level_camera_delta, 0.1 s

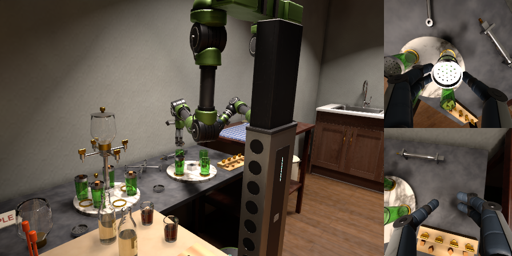R 157 435 1665, -44 87 24, 49 0 87, 34, tips 0 -26 146, 12 25 147, -12 25 146. L -62 444 1483, 0 100 0, 7 0 100, 50, tips 0 33 145, 12 -35 147, -12 -34 147. Base. Camera 608, 0 23 97, 100 -2 0

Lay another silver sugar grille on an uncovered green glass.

R500500500500500500501t500499499i500500500m500501500 L501516500500500500485t500489497i500510499m500509498 B500500500
